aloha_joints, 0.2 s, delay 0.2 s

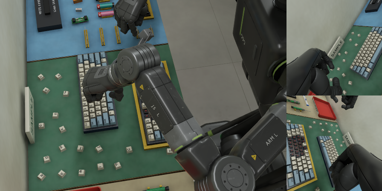R joints 115 61 -94 130 90 -62 29, 386 -142 185, 0 0 -100, 72 69 0, 0, tips 21 44 81, 17 48 125, 6 44 74, -10 41 66, -23 39 60. L joints 99 41 -73 106 78 -79 37, 500 101 223, -1 0 -100, -87 49 1, 13, tips 17 -26 106, 18 -64 107, 6 -43 74, -10 -40 66, -21 -39 59. Torso joints 261. Base. Camera 499 738 1115, -9 -57 -82, -99 17 -1
[1.732, 0.708, -1.270, 1.845, 1.362, -1.382, 0.643, 0.13, 0.017, -0.026, 0.106, 0.018, -0.064, 0.107, 0.006, -0.043, 0.074, -0.010, -0.040, 0.066, -0.021, -0.039, 0.059, 2.000, 1.058, -1.635, 2.265, 1.568, -1.077, 0.511, 0.00, 0.021, 0.044, 0.081, 0.017, 0.048, 0.125, 0.006, 0.044, 0.074, -0.010, 0.041, 0.066, -0.023, 0.039, 0.060, 0.261, 0.000, 0.000, 0.000]

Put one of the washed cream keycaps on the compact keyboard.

[1.592, 0.574, -1.321, 1.707, 1.283, -1.211, 0.457, 0.09, 0.017, -0.030, 0.106, 0.018, -0.063, 0.108, 0.006, -0.043, 0.074, -0.010, -0.041, 0.066, -0.021, -0.039, 0.060, 1.979, 1.051, -1.625, 2.307, 1.581, -1.046, 0.473, 0.00, 0.021, 0.044, 0.081, 0.017, 0.049, 0.125, 0.006, 0.044, 0.074, -0.010, 0.040, 0.067, -0.022, 0.039, 0.060, 0.261, 0.000, 0.000, 0.000]
